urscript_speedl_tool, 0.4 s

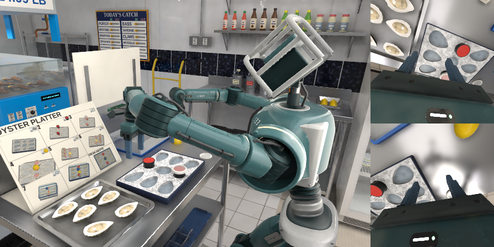R -28 486 1127, 1 100 -1, 62 0 78, 67. L -177 425 857, -3 100 0, 37 1 93, 70. Base. Camera 576, 1 34 94, 100 -2 0

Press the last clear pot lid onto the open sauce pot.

speedl(in_tool([0.175, 0.193, 0.008, 0.00, -0.01, 0.00]), a=5) # right
rq_move(100) # right
speedl(in_tool([-0.074, 0.273, -0.001, 0.00, 0.06, 0.30]), a=5) # left
rq_move(94) # left
set_base([0.000, 0.000, 0.000])
